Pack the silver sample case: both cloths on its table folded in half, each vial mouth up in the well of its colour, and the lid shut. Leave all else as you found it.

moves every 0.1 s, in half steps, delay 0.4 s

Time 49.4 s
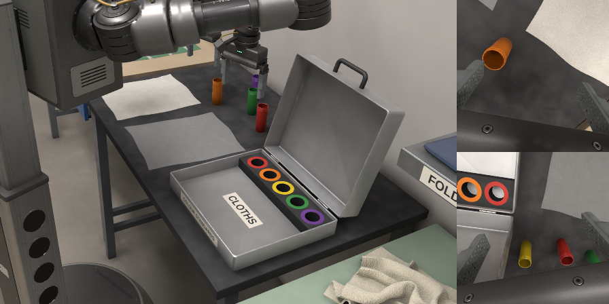C533 R520653577500600500423500564110e546574524 L490674670500600500423500564110e424644637

hold
E510497
E535489
E569480
E597471
E612467
E606468
E581476
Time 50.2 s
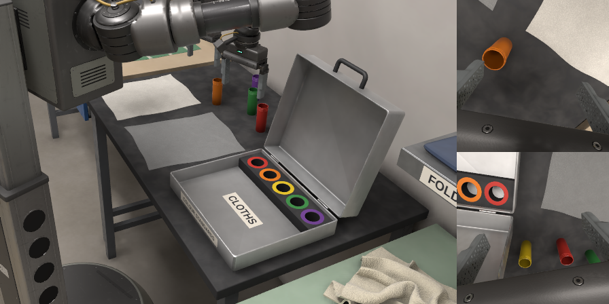C533 R520653577500600500423500564110e546574524 L490674670500600500423500564110e424644637

hold
hold
hold
hold
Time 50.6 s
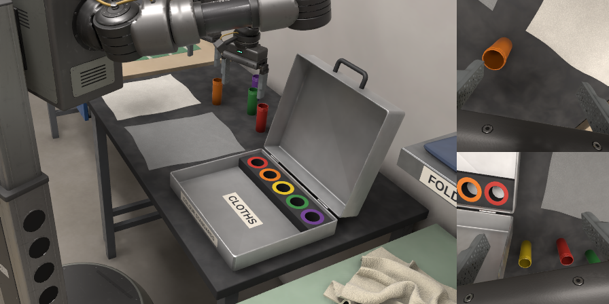C533 R520653577500600500423500564110e546574524 L490674670500600500423500564110e424644637

hold
hold
hold
R478508524500490500460e494484534 L503476526526494500460
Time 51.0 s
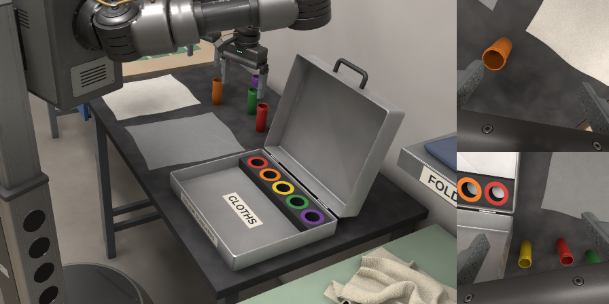C533 R520653577500600500423500564110e546574524 L490674670500600500423500564110e424644637

R456516547500480500460e485468570 L505452553555490501460
R434522571500472500460e472454604 L508430572586490497460
R426524580500468500460e464464616 L504430574600494492500
R426526580500468500460e462484614 L499448561602506488460
R429526574500470500472e463502606 L493468548596518488460
R436524566501472502500 L482494541580534493500
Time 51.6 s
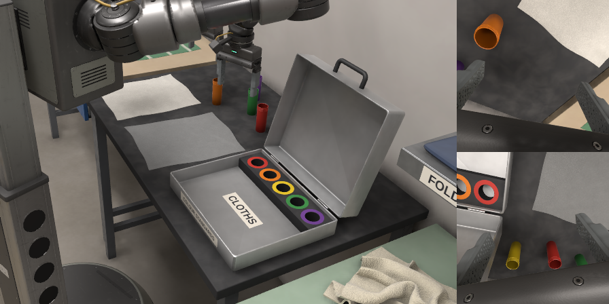C533 R513656584500600500416500555083e543569536 L491666678499595533420480556094e421643644

R439522564501472502500 L468516542565548503500
R440520565501474502500 L453532547556560514500
R434522571502472499500 L437530550543572530500
R425526578502468499500e437516594 L422524550532586548500
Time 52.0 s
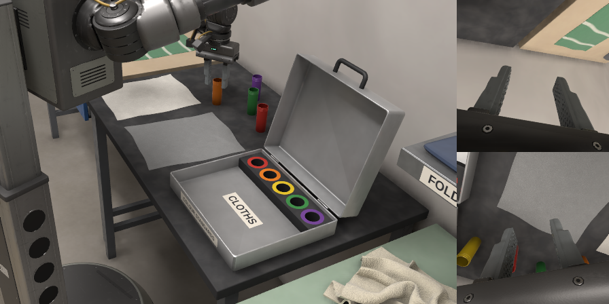C533 R499661599500600499407500536041e535568557 L490658688512555583422454542040e409638663

R418530583500464500500e427518597 L407508533521594563500e352362597
R418528586500464500500e422520591 L399492506513596569500e345356574
R418530586500464500500e417524585 L387490482503594573500e341370546
R420530585503464500500e412524578 L372504468491590577500e353384526
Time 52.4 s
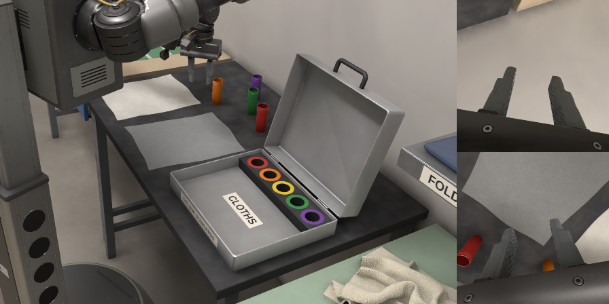C533 R486666613500600500401500517041e525572575 L479664698546532583456427553040e387621685

R423534582503464500500 L376538473473572587500e427392506
R426540580503462500500 L389572485464552600500e519408495
R440554568500464500500e421550552 L403588490458536605500e589436488
R454568557500466500500 L405586480456530607500
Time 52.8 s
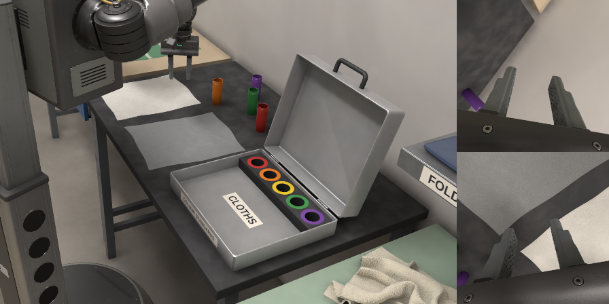C533 R470672631500600499400500492041e509576592 L457664697567558547529421554040e358595696

R469578538501470502500 L426582476464520579500
R479582525503472500500 L455590480477510548500
R491580510502478499500 L481594487489504522500
R495572504502482499500 L495588494
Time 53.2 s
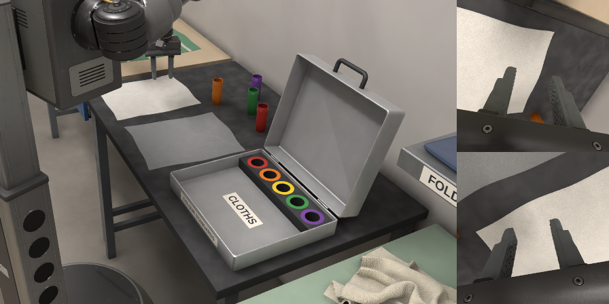C533 R457682644500600499405500468041e492585604 L435679694522597511582476552040e367582694

R500550500502488499500 L502560496
L502528499
hold
hold
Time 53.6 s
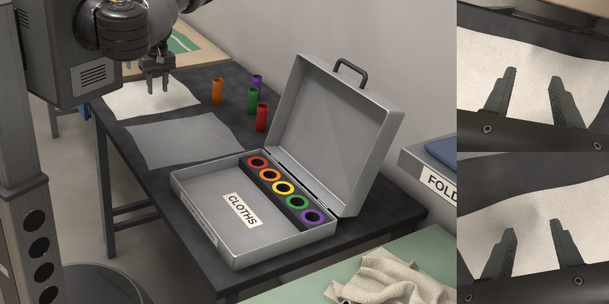C533 R454698648500600499412500453041e486596607 L429697691500600500587500549040e379592692

hold
R500506500 L502504499
R500526500 L500524500
R499542498 L499540498
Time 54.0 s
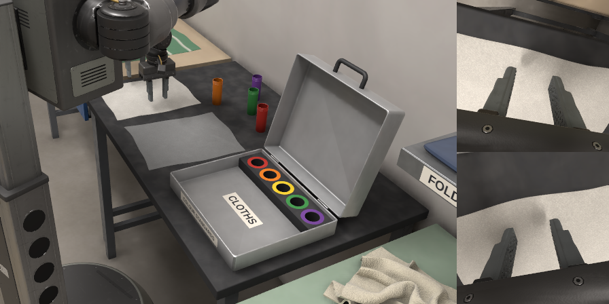C533 R454701648500600500413500450041e485598607 L429701691500600500587500549040e380595692

R499540498 L496542498
R500530500 L499532498
R500518500 L500518500
R499510498 L500510500
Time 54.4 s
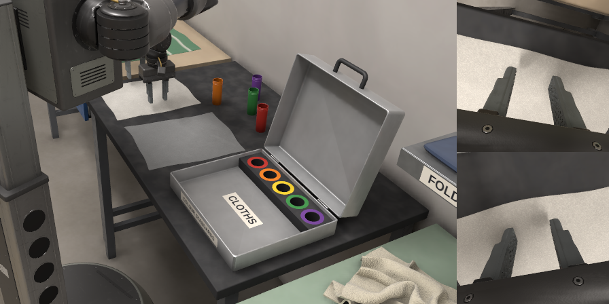C533 R454705648500600500413500451041e485602607 L429705691500600500587500549040e380598691

R500504500 L500506500500498500500
R500504500 L500506500
hold
hold
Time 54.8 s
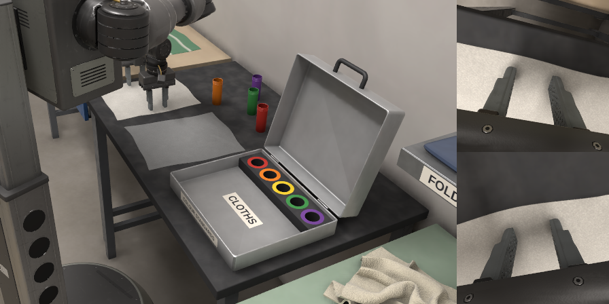C533 R454709648500600500413500451041e484605607 L429710691500600500587500549040e381602691

hold
R500504500
hold
hold
R500506500
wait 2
R500506500500500500490 L500506500500500500490
R500504500500500500490 L500506500500500500490
R500506500500500500490 L500506500500500500490
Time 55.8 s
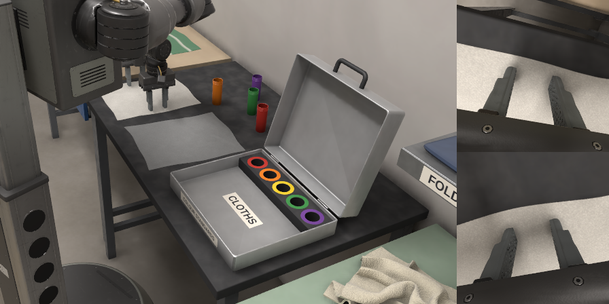C533 R454710647500600500413500451041e483606607 L429710691500600500587500550040e381602691

R501506502500500500490 L500506500498500501490
R501506502500500500490 L500506500498500501490
R503506500500500500490 L500506500500500500490
R503506500500500500490 L500506500499500498490
R503504500500500500490 L497506500498500501494
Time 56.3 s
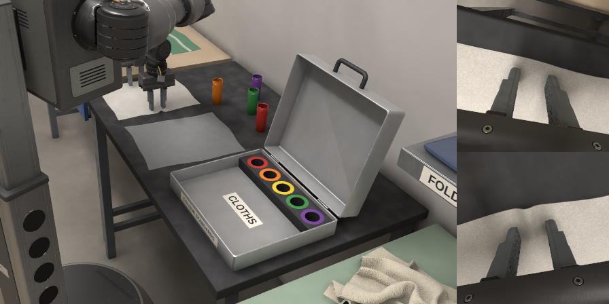C533 R453710647500600500413500450022e483606607 L429710691500600500587500550021e381602691

R501506502500500500492 L497506500498500501494
R500506500500500500494
hold
hold
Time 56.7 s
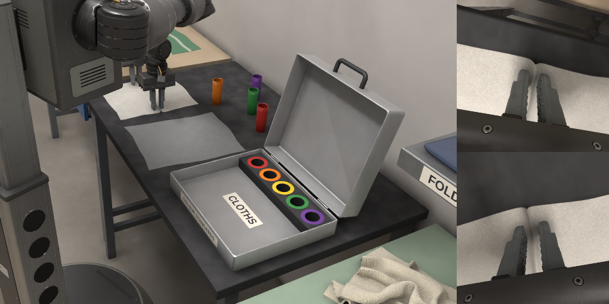C533 R454710647500600500413500450012e484606607 L429710691500600500587500550003e381602691

R500504500500500500495
hold
R500506500
hold
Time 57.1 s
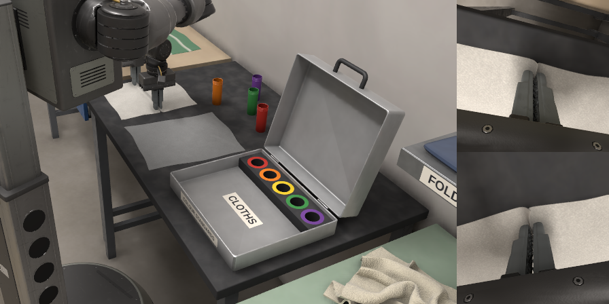C533 R454710648500600500413500451004e484606607 L429710691500600500587500550003e381602691

hold
hold
hold
hold
L497508500
hold
L497506500
hold
hold
hold
hold
R500504500
L497508500
R500506500
L497506500
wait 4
L497508500
hold
L497506500
hold
hold
hold
L497508500
hold
L497506500
hold
hold
hold
L497508500
hold
L497506500
hold
hold
R500470500e515490496 L497470500
R500432500e526470494 L497434500
R503402500e526440497 L501402502
R500394497 L500394497
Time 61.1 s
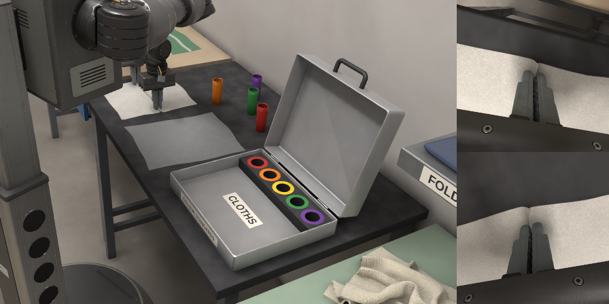C533 R454710648500600500413500450002e484606607 L429710691500600500587500550003e381602691

R500392497 L500390497
R499394498e512416493 L499394498
R501394502e505410491 L501394502
R503392500 L501392502
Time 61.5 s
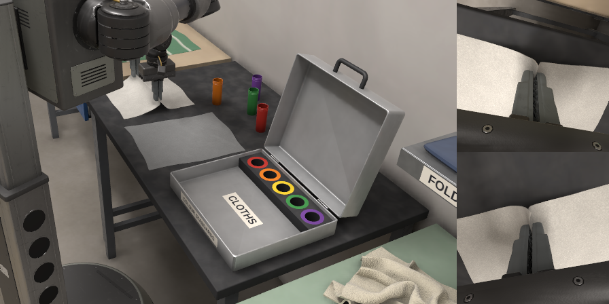C533 R454696648500600500413500450002e488596606 L429696691500600500587500550003e377591692

R504392499498498501500 L502390499
R510394500500494500500 L502392493500496500500e486426486
R533400499500484500500e518436475 L510398484500484500500e494432484
R560412500500470497500e528440469 L518412472502470499500e506428476
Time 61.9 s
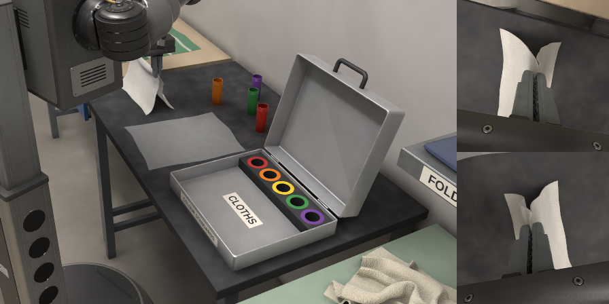C533 R454675648500600500413500450002e490579604 L429675691500600500587500550003e373577692

R593434506502456499500 L530436454502456499500e521444475
R613456510503444497500 L541456443502444499500e533464478
R624474514503436497500 L551472429503436497500e549474475
R625480519505432496500 L557480424503432497500e564470468
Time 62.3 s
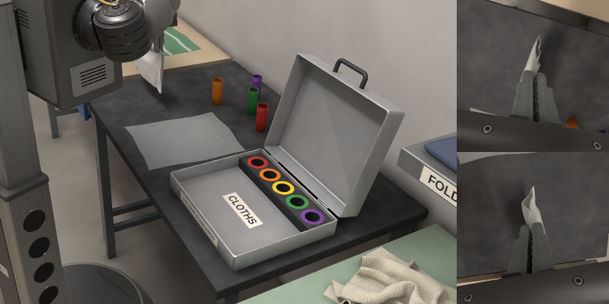C533 R458654648500600501417501444002e494566599 L430654689501600500583499556003e372563689

R619484524505430496500 L562484418503430497500e576476463
R609484524506434498500 L564484418503434497500e580484459
R589488522506444498500 L559486427502444499500e575480453
R568490519504454499500 L549490444503456500500e563476453
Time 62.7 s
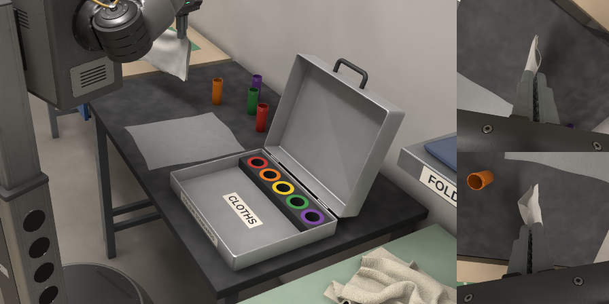C533 R480646650501600502444502417002e502560592 L438646677502600503556496583003e381556683

R537492511503472497500 L528494469502474499500e537484469
L510498487500488500500e514496489
hold
R497500503
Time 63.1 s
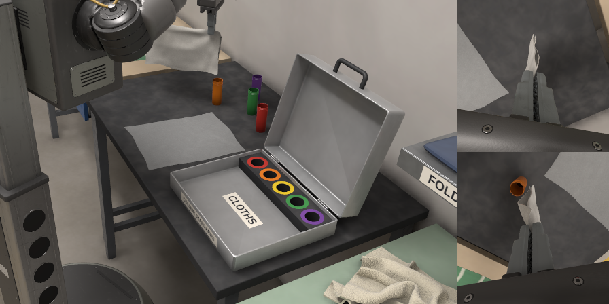C533 R500643654500600506483506402002e504558589 L450643662501600506517494598003e396552674

hold
hold
hold
B496500493
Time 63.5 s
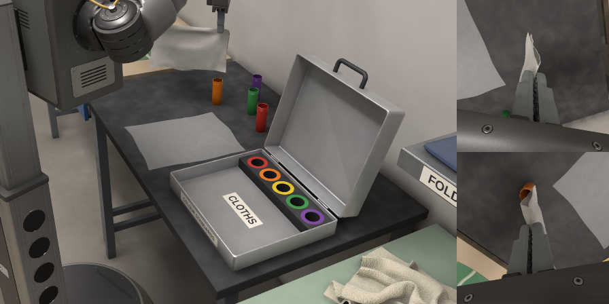C533 R503642655500600507492507401002e504557589 L453642659500600506509494599003e398551673

B487500479
R499498496 B478501463
L499494490 B469501448
R502494485 B463502439
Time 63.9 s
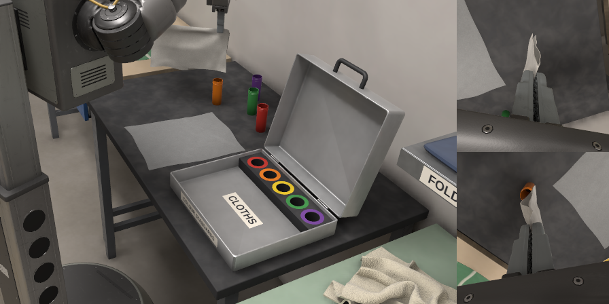C533 R503642655500600507491507401002e504557588 L453642659500600506509494599003e398551672

L500496492 B460502433
B459503432
B461502437
B467502447
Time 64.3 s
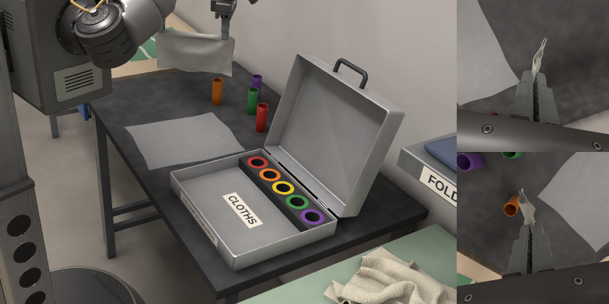C533 R509643633501600507479507402002e500557562 L459643644501600506521494598003e407551661

B475501460
R501502505 B485501475
B495500490
R503504511 L501504510 B502500491
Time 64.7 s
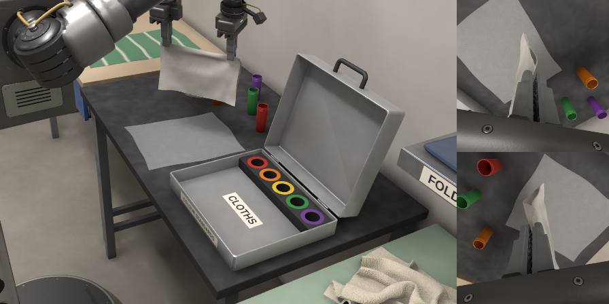C533 R512642599502600507462507408002e493557535 L465642618502600506538493592003e416551648

B506500479
R503502499 L502502501 B510500464
L503498490 B513500451
B516499441
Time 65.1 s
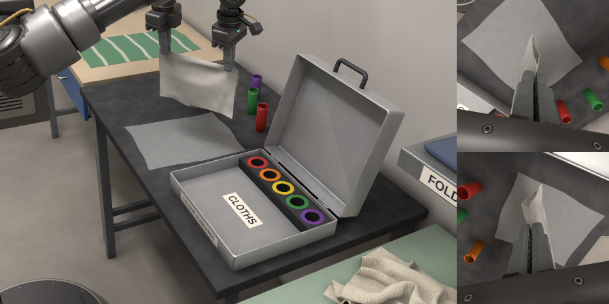C533 R510642583503600507455508411002e487557521 L466642606503600506546493589003e421551640

B518499432
R503500499 B520499429
B520499428
L500500500 B520499426
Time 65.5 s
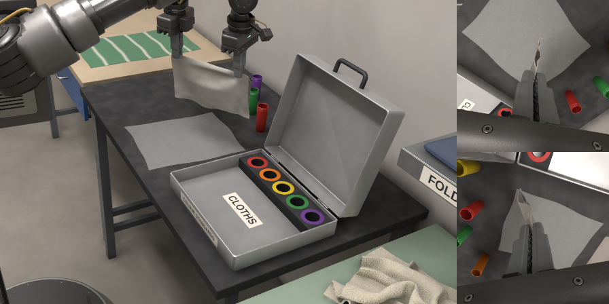C533 R520642569504600506445507417002e490557507 L479642597504600505556494583003e441551634

B519499428
B518499433
B516499440
B513500452
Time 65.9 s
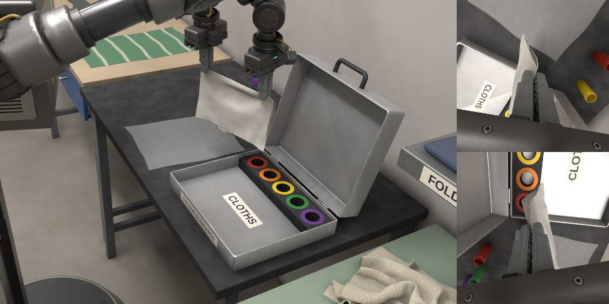C533 R535642538505600505428507431002e491557483 L500642574504600504572494569003e471551618

L496498506 B510500465
R496498506 B507500477
R498498506 B503500490
L498500504
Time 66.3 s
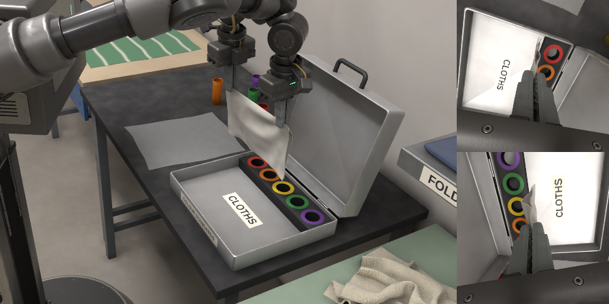C533 R541642510506600504417507445002e489557468 L513642552505600504583494555003e488551604

R498498504
hold
hold
hold
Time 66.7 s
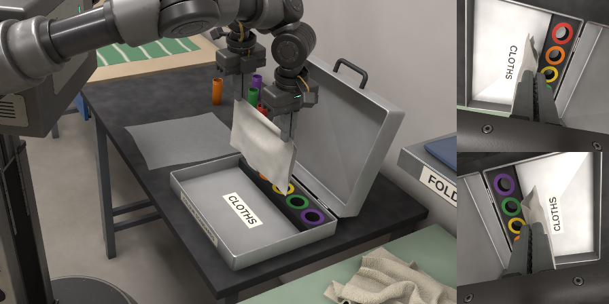C533 R542643499506600504413507451002e487557460 L517642542505600504587494549003e497551596

L500498498500500500495
hold
hold
hold
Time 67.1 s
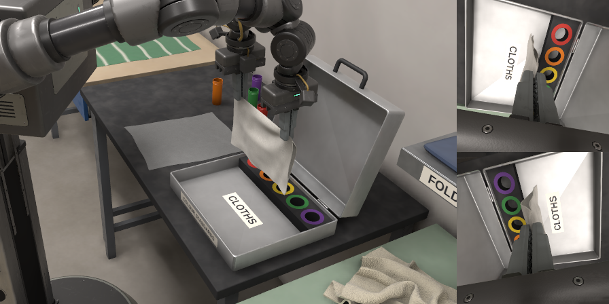C533 R542642500506600504413507451002e487557461 L517642543506600503587494549003e496551596

hold
hold
hold
hold
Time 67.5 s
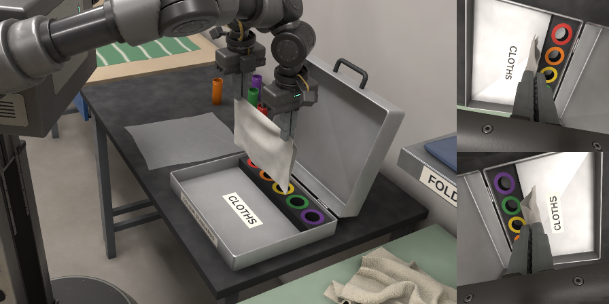C533 R542642500506600504413507451002e487557461 L517642543506600503587494549002e496551596

hold
hold
hold
R517528508 L517528508502500498500
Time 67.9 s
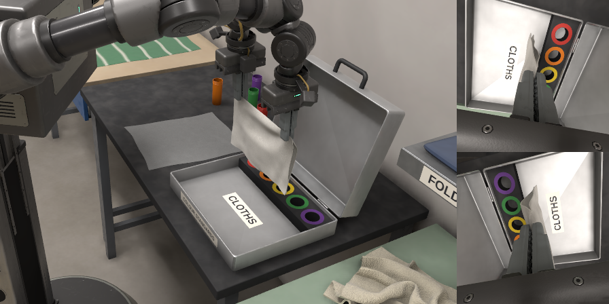C533 R542642499506600504413507451002e487557461 L517642543506600503587494549002e496551596

R532558515502502498500 L534558517502500496500
R542578522502502496500 L544578522502500496500
R544582520501502494500 L546582522502502496500
R536580517503500492500 L536582517503502494500
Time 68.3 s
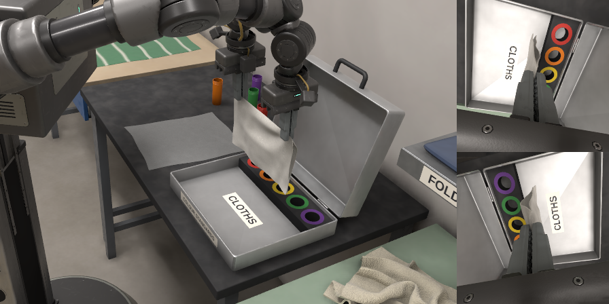C533 R542642500506600504413507451002e488559462 L517642543506600503587493549002e497552596

R521580510503500492500 L521580512505502491500e517550486
R502574500505500489500 L500574500505500489500e514544479
R487572491505500489500 L485572491505500489500e512540475
R470562481507500489500 L468564481505500489500
